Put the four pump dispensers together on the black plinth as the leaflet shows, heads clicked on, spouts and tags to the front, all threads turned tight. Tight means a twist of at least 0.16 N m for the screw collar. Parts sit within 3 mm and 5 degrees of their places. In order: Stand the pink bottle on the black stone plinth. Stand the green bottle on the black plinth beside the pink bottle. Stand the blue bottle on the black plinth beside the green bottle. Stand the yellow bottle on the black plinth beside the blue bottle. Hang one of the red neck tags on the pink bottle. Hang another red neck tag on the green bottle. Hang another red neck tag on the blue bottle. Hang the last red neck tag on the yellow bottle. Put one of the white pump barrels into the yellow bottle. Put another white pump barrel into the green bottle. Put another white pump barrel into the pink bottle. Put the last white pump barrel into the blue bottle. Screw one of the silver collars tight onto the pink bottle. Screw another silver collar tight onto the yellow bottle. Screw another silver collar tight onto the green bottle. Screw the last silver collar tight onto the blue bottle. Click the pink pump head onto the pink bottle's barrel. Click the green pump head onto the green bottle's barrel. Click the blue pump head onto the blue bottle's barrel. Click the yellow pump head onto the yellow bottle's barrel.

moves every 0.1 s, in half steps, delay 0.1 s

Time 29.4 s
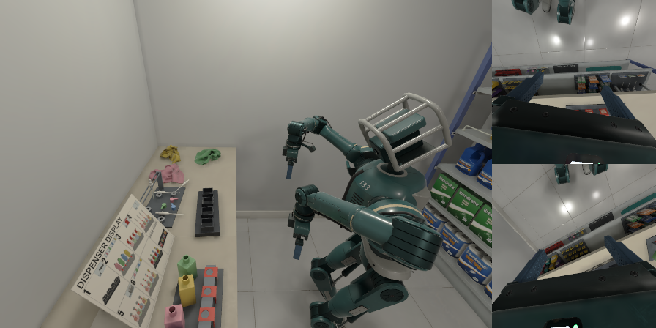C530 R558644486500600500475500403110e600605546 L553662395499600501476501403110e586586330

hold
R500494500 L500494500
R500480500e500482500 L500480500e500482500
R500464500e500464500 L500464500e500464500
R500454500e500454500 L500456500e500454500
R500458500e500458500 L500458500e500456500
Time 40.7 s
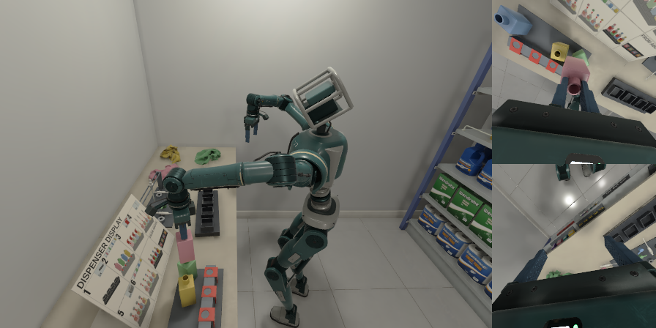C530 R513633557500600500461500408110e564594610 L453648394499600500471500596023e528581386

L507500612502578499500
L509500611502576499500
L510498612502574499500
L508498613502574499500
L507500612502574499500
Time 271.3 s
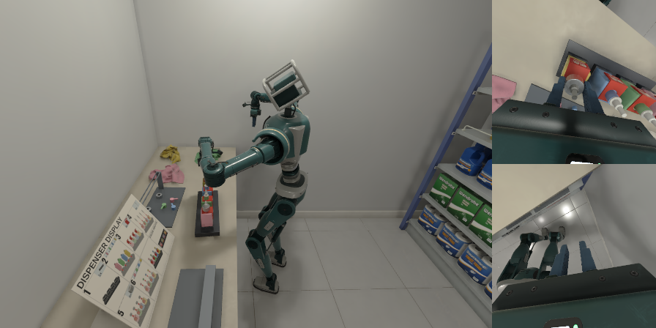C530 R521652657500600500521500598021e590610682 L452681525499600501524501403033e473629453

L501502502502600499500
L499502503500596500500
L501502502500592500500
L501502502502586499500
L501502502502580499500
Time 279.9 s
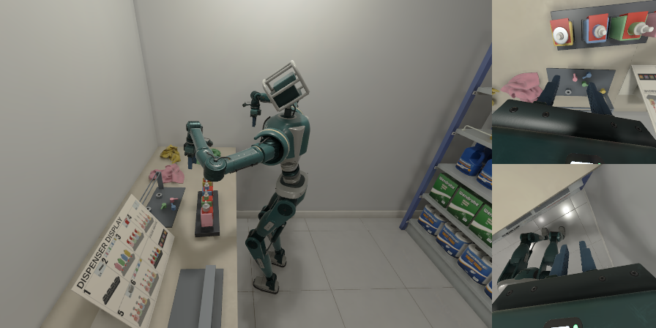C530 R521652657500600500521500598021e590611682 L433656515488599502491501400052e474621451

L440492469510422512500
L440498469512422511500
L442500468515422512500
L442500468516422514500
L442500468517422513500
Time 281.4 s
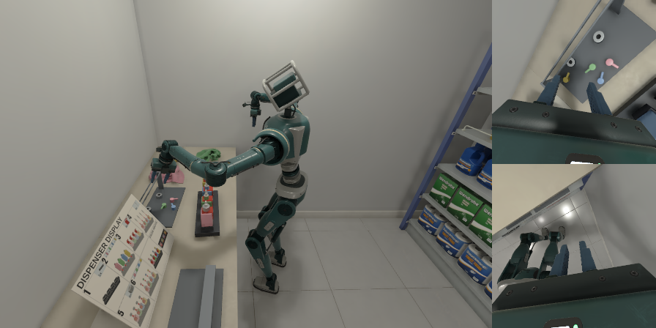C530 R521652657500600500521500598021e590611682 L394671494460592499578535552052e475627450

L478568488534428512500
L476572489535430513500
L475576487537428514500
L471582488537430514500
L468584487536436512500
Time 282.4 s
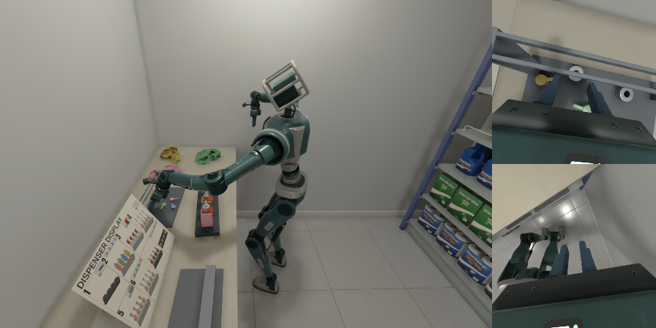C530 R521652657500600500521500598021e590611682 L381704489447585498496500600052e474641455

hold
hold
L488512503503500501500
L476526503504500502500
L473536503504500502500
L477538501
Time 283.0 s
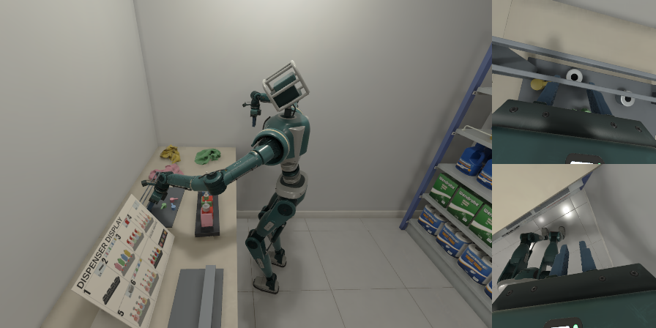C530 R521652657500600500521500598021e590611682 L378707490446584499496498600052e473643457

L483530499
L487520499
L493510500
hold
hold
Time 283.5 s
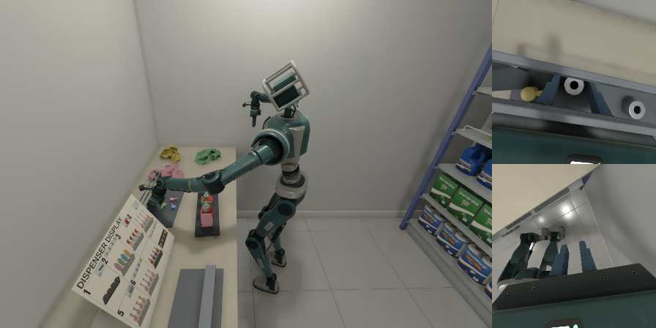C530 R521652657500600500521500598021e590611682 L374713490446584500496498600052e471646463

L500500500500500500474
hold
hold
hold
hold
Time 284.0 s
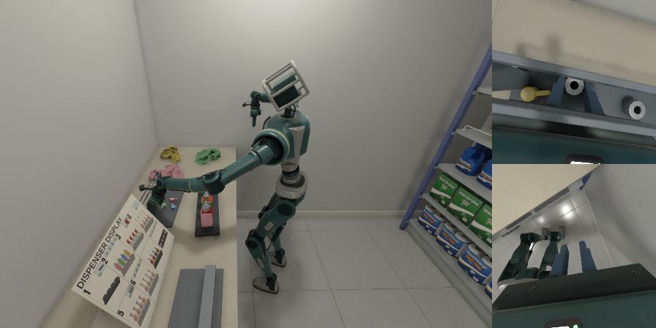C530 R521652657500600500521500598021e590611682 L374713490446584500496498600033e471646463

hold
L500500500500500500492
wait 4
L519482500
L540464500
L563446498500502500500
L576438497501506497500
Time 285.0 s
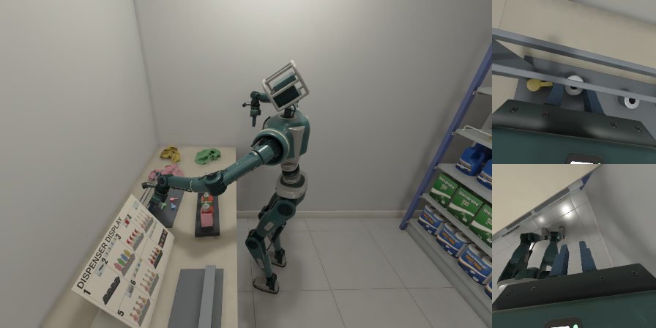C530 R521652657500600500521500598021e590611682 L380708490446584500496498600033e473644458

L585438491498516494500
L587442487497526492500
L585450481499532491500
L581456479499536491500
L578462477500538493500
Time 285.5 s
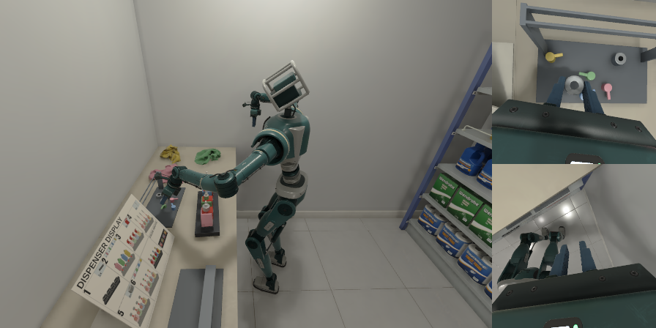C530 R521652657500600500521500598021e590611682 L402693487450586508516500599033e486633440

L573464477500538493500
L571466478500536496500
L570466479500538496500
L569466478502538496500
L567466479502538496500
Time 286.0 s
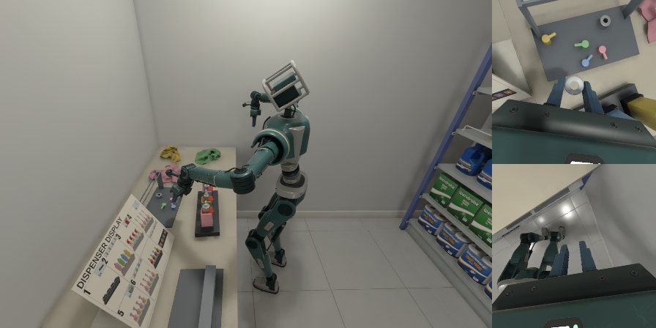C530 R521652657500600500521500598021e590611682 L421683481459588523548500588033e502619429

L567466479502538499500
L567466479503538501500e569462485
L569464478506536501500e571470488
L573464477506536501500
L577462475506536501500
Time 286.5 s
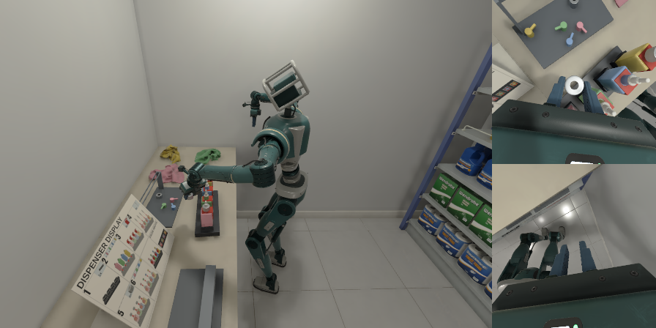C530 R521652657500600500521500598021e590611682 L439674475468587537574499567033e520608425

L579458476504536502500
L585456477505536504500
L584460480507532503500e586498505
L557476500506520501500
L522494519
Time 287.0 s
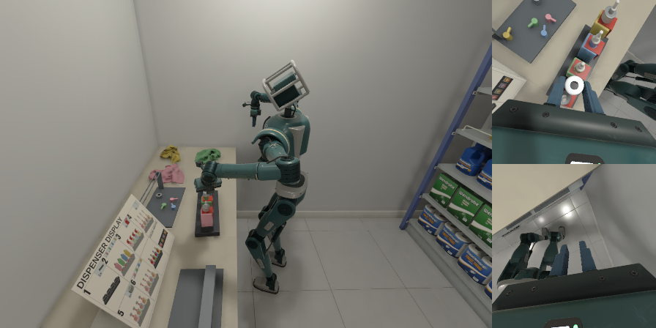C530 R521652657500600500521500598021e590611682 L460664470477585548591500542033e542603425

L503504519499502498500
hold
hold
hold
hold
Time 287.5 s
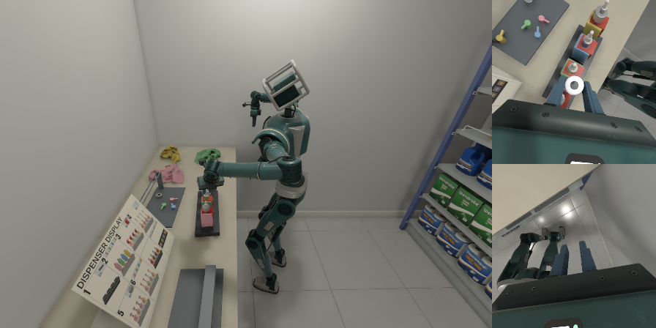C530 R521652657500600500521500598021e590611682 L462664473479585548592500540033e543604425

L492502514
L485502529501500502500
L480504536
L481504538501500502500
L484502531
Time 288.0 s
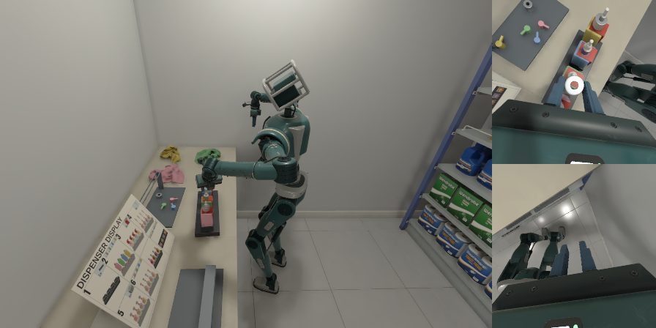C530 R521652657500600500521500598021e590611682 L458665478478585549592500540033e539604424

L489504524
L493512512
L498520504
L502530499
L502536499
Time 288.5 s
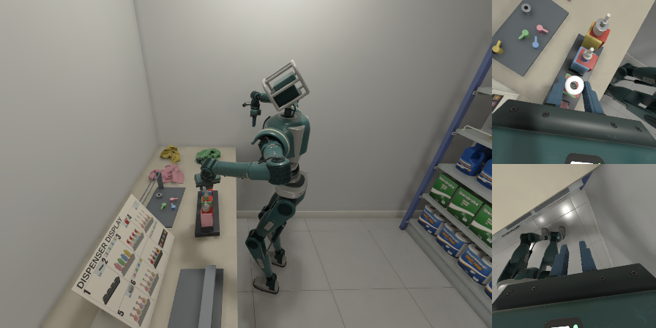C530 R521652657500600500521500598021e590611682 L456668483478584549592501540033e534605424

L500532500
L500524500
hold
L502504499
hold
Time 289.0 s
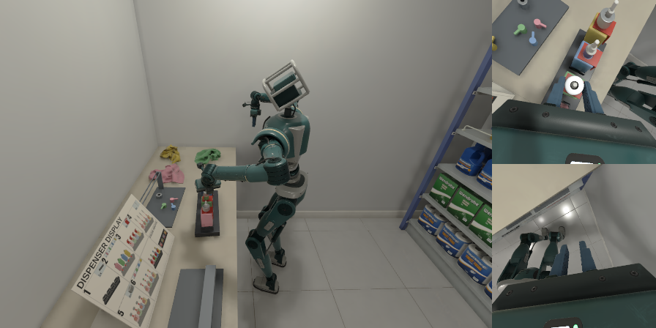C530 R521652657500600500521500598021e590611682 L456674482478584549592501540033e532605424

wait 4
L498500501
hold
L499500503
hold
L500504500
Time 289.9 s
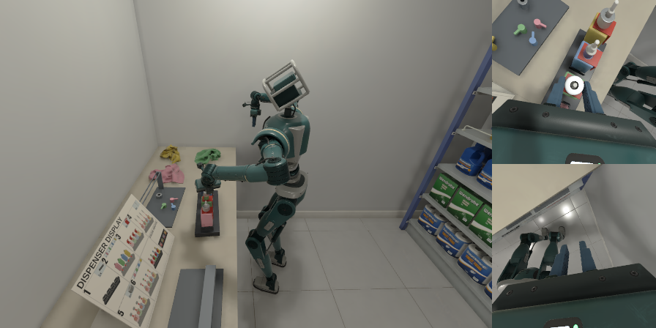C530 R521652657500600500521500598021e590611682 L456674483478584549592501540033e532605424

L500508500
L500510500
L500510500
hold
L500504500
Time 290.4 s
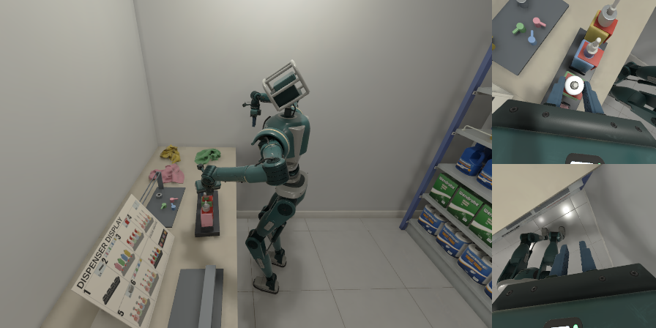C530 R521652657500600500521500598021e590611682 L456676483478584549592501540033e531605424

hold
L500500500
L500500500498500501505
L500504500
L500508500
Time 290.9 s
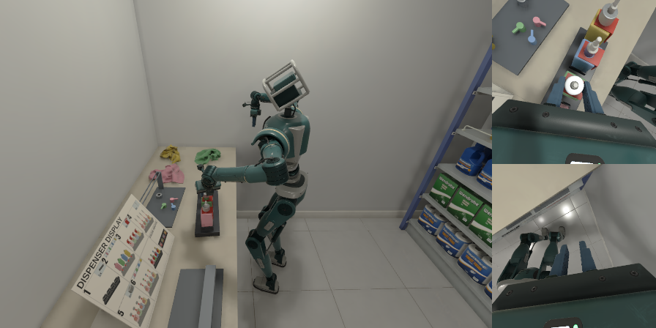C530 R521652657500600500521500598021e590611682 L456677483478585548592501540033e531605424

L500510500
L500510500502504499500
L502506499500524500500
L503504501500544500500
L503504501500558500500
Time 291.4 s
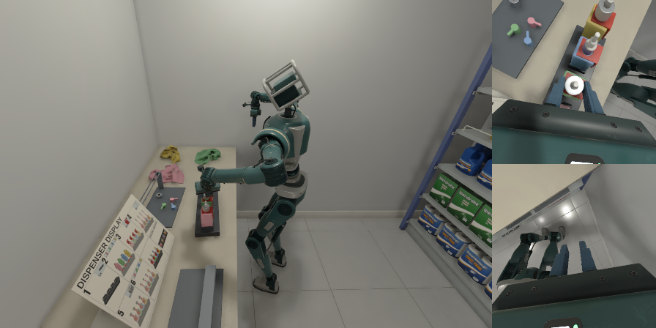C530 R521652657500600500521500598021e590610682 L456678483483584551595501530033e529606424

L503504501500564500500
L502504499500570500500
L502504499497572499500
L502504499498576501500
L502504499498578501500
